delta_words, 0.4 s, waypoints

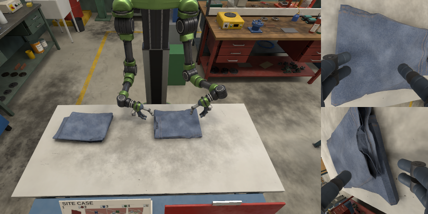R -82 1024 773, 68 71 -19, -68 71 20, 69, tips 0 -44 145, 12 42 147, -12 43 146. L 282 956 742, -35 91 -22, -92 -38 -10, 70, tips 0 44 145, 12 -42 147, -12 -43 146. Base. Camera 1114, 1 76 65, 100 -1 0

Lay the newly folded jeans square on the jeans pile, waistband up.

R right 38 down 25 near 7 tipaway 0 close 1t500500500i500501500m500500500 L right 64 down 78 away 37 tipaway 3 ccw 11 tipleft 23 close 1t500500500i500500500m500500500 B500500500
